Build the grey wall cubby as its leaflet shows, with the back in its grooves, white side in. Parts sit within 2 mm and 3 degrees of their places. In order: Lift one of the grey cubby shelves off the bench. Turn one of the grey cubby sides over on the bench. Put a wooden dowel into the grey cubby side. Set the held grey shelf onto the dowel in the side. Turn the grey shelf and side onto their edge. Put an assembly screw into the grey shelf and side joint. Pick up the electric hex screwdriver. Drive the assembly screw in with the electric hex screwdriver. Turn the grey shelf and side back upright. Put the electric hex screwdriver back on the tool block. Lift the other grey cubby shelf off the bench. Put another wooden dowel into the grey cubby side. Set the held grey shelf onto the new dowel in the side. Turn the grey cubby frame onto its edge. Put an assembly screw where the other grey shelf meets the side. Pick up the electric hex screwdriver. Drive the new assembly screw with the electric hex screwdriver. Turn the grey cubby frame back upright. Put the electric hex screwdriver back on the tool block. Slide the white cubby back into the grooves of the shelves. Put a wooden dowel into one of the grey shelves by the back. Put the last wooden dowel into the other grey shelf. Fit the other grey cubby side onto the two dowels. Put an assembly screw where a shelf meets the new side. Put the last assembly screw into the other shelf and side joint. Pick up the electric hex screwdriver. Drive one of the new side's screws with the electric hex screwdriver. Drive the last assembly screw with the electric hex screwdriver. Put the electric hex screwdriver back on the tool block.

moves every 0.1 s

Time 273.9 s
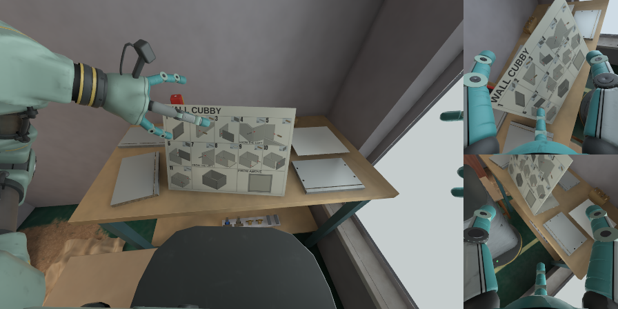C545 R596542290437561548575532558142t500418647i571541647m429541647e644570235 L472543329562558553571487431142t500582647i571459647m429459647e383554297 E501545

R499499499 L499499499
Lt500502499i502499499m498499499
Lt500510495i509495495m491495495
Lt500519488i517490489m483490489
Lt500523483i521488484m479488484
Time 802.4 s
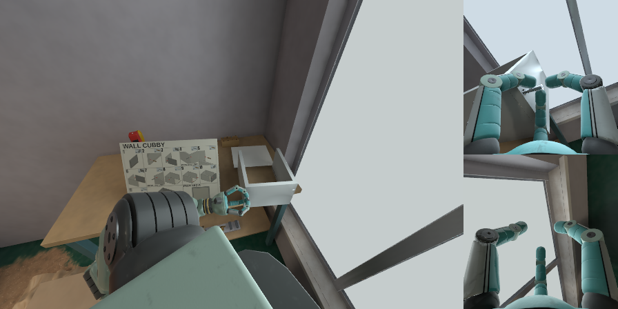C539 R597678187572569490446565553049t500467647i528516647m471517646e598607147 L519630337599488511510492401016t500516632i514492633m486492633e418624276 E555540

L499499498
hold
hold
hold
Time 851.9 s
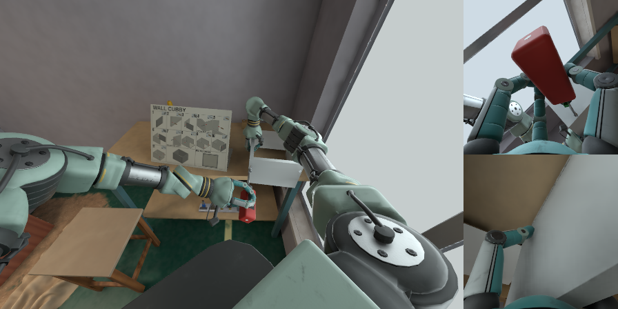C540 R527626411499600500401499516006t500481645i504506645m495506644e558568347 L518609321588547507453588506024t500547645i507495641m498496645e424536283 E466540

Lm532527461
hold
hold
L500498501
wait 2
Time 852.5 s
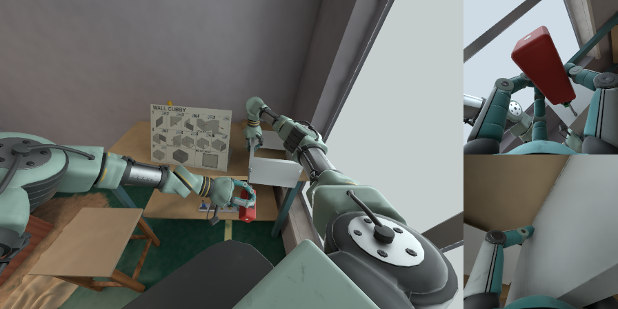C540 R527626411499600500401499516006t500481645i504506645m495506644e558568347 L518609322588547507453588506024t500547645i507495641m498496645e425536283 E466540

L500499501
hold
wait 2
L500499501
hold
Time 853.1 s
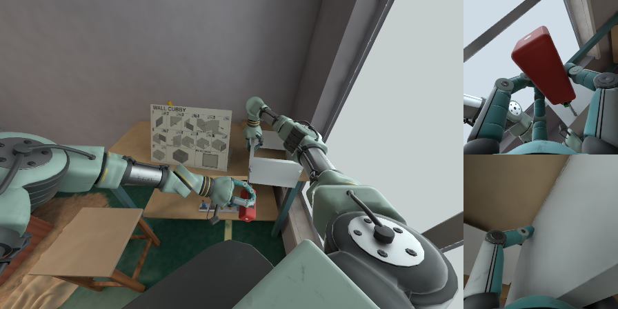C540 R527626411499600500401499516006t500481645i504506645m495506644e558568347 L518609322588547507453588506024t500547645i507495641m498496645e425536283 E466540

hold
hold
L500498501e499502500
Le498503500
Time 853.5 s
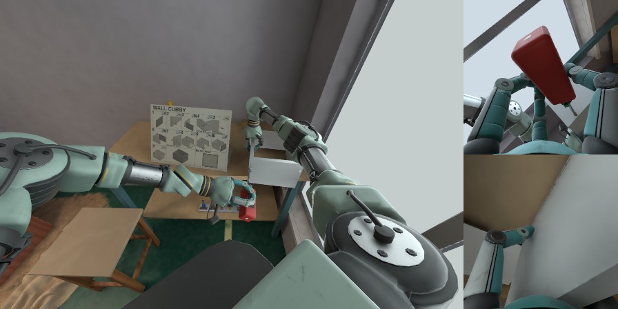C540 R527626411499600500401499516006t500481645i504506645m495506644e558568347 L518609323588547507453588507024t500547645i507495641m498496645e425536283 E466540

hold
L500499501
hold
hold
hold
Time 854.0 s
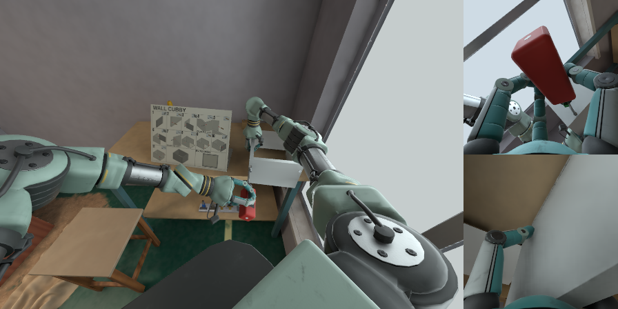C540 R527626411499600500401499516006t500481645i504506645m495506644e558568347 L518609323588547507453588506024t500547645i507495641m498496645e424537283 E466540

L500499501
hold
hold
hold
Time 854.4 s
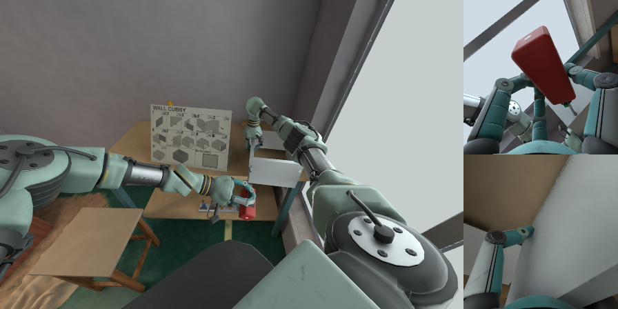C540 R527626411499600500401499516006t500481645i504506645m495506644e558568347 L518609323588547507453588506024t500547645i507495641m498496645e425537284 E466540

L500498501
hold
hold
hold
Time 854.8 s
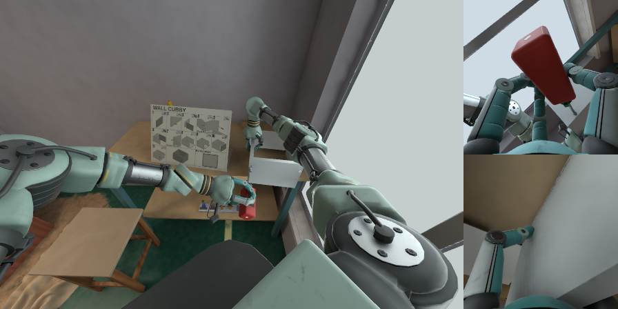C540 R527626411499600500401499516006t500481645i504506645m495506644e558568347 L518609324588547507453588506024t500547645i507495641m498496645e425537284 E466540

L500499501m533527460
hold
hold
hold
L500499501
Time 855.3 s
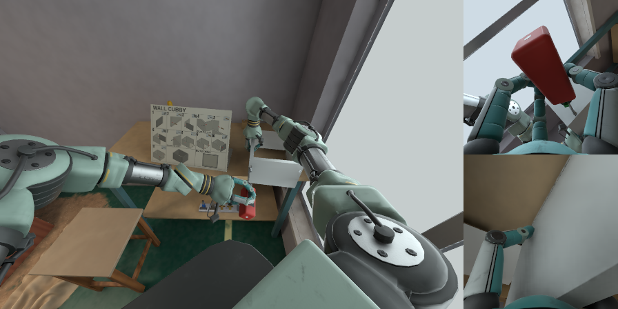C540 R527626411499600500401499516006t500481645i504506645m495506644e558568347 L518609324588547507453588506024t500547645i507495641m498496645e425537284 E466540

hold
hold
hold
L500498501
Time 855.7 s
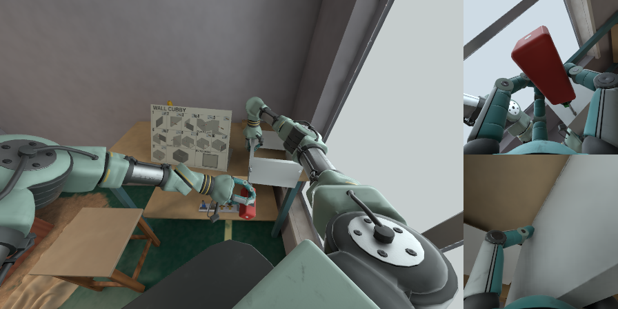C540 R527626411499600500401499516006t500481645i504506645m495506644e558568347 L518609324588547507453588506024t500547645i507495641m498496645e425537284 E466540

L500498502
hold
L500499502
hold
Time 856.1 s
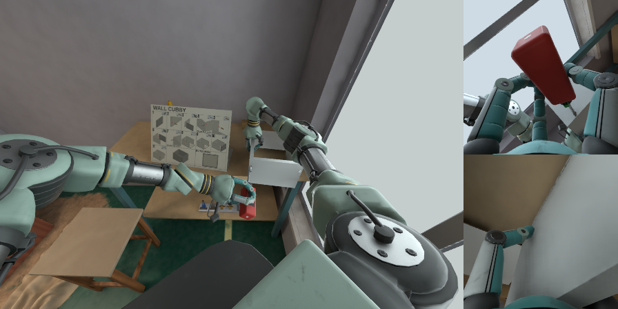C540 R527626411499600500401499516006t500481645i504506645m495506644e558568347 L518609324588547507453588506024t500547645i507495641m498496645e426537284 E466540

hold
L500499501
L499499500
L499499498
L498498496
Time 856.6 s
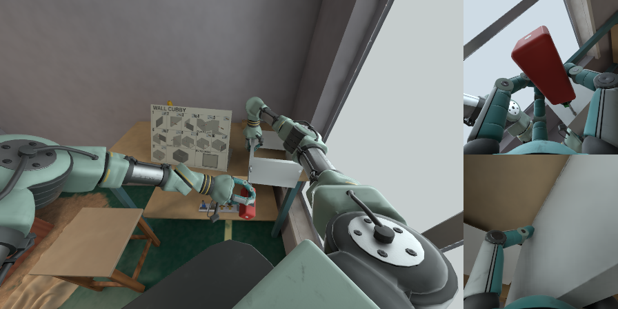C540 R527626411499600500401499516006t500481645i504506645m495506644e558568347 L518609324588547507453588506024t500547645i507495641m498496645e425537284 E466540

L498498491
L498498487
L497498484
L498499484
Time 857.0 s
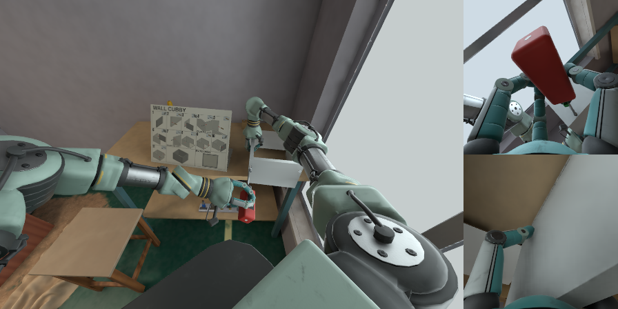C540 R527626411499600500401499516006t500481645i504506645m495506644e558568347 L517609320588547507453588506024t500547645i507495641m498496645e423537283 E466540

L498499485
L498499488
hold
hold
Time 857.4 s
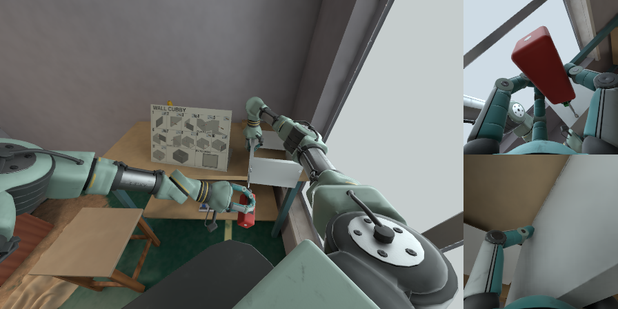C540 R527626411499600500401499516006t500481645i504506645m495506644e558568347 L517609317588547507453588506024t500547645i507495641m498496645e420537282 E466540

hold
hold
L501499500499501501500
hold
L502498500
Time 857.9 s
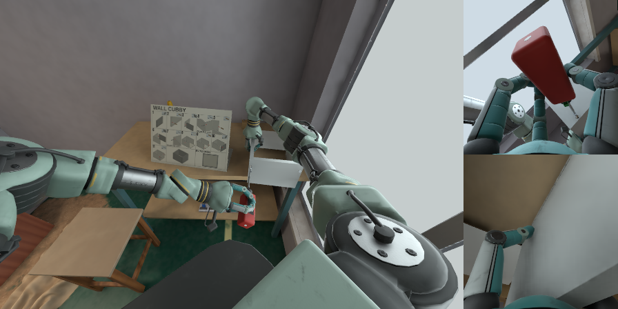C540 R527626411499600500401499516006t500481645i504506645m495506644e558568347 L517609317588547506452588506024t500547645i507495641m498496645e421537282 E466540

L502498500499501500500
L502498501
L501499502
L500499502
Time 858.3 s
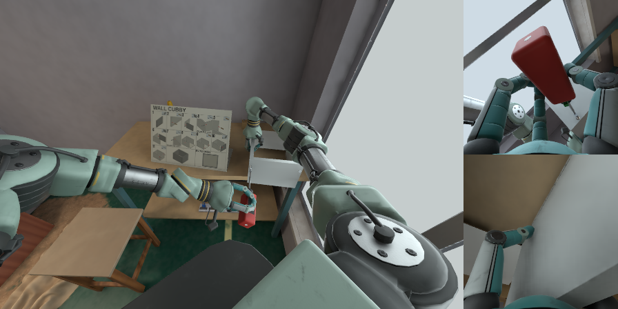C540 R527626411499600500401499516006t500481645i504506645m495506644e558568347 L518609317588547505453588506024t500547645i507495641m498496645e422536282 E466540

L500499502
hold
hold
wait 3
L500498501
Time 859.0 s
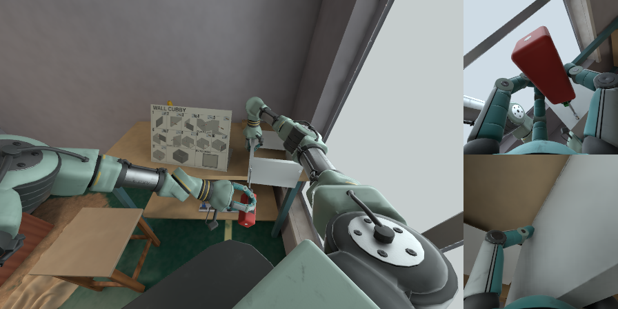C540 R527626411499600500401499516006t500481645i504506645m495506644e558568347 L518609318588547505453588506024t500547645i507495641m498496645e422536282 E466540

hold
Lm533527458
L499499501
hold
hold
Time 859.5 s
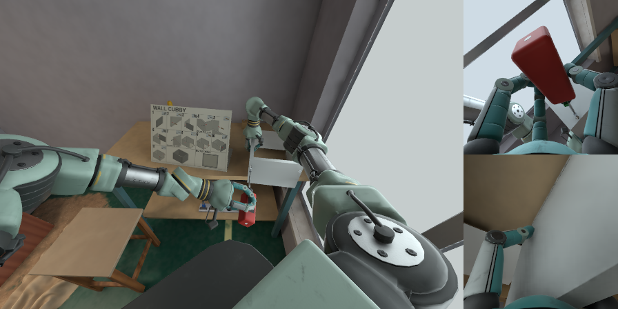C540 R527626411499600500401499516006t500481645i504506645m495506644e558568347 L518609318588547505453588506024t500547645i507495641m498496645e422536283 E466540

hold
L500498500
L500498501
hold
L500499502
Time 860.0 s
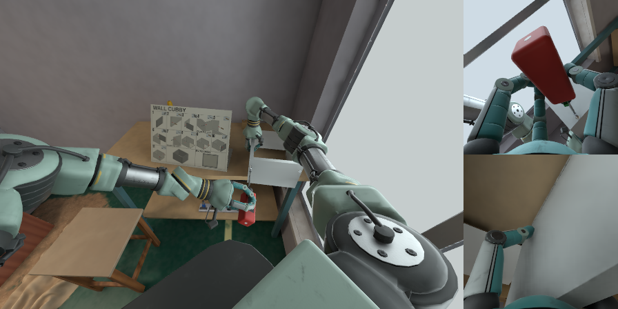C540 R527626411499600500401499516006t500481645i504506645m495506644e558568347 L518609319588547505453588506024t500547645i507495641m498496645e423536283 E466540

hold
L500499502
hold
L500498503
hold
L500498504
L500499504
